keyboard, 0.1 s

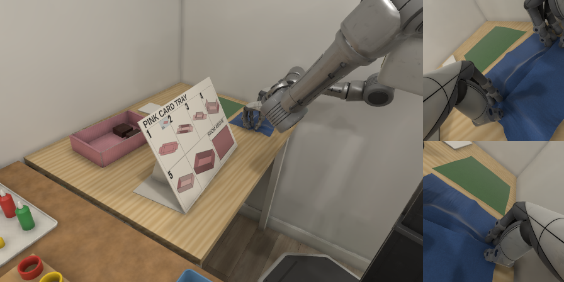R 310 613 1274, -2 100 1, -82 -2 57, 13, tips 15 29 134, 25 55 136, 6 60 136, -11 61 131. L 230 613 1110, -2 100 2, 75 2 -67, 11, tips 15 -28 134, 26 -54 135, 7 -57 136, -12 -55 131. Base. Camera 630, 4 54 84, 100 -7 0

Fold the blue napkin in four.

R> x11 thumb 0 2 0 middle 0 -2 0 ring 0 -2 0 L> x11 thumb 0 -2 0 middle 0 2 0
